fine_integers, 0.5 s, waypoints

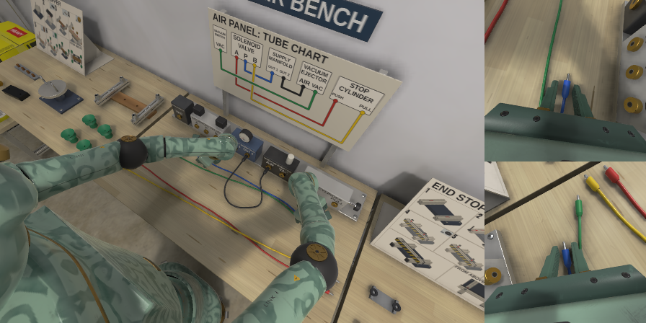R 542 -352 16, -15 -57 -81, -97 26 0, 24. L 547 169 17, -2 59 -81, 100 4 1, 28. Base. Camera 193 -231 811, 46 27 -85, 56 -83 4
54181,-35221,1562,15772,-20608,5119,2409,54672,16932,1662,-18250,-18932,-5981,2819,0,0,0

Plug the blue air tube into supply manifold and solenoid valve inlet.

54520,-33971,1504,15803,-20588,5122,2416,54719,16925,1408,-18258,-18935,-5980,2819,-6,8,5
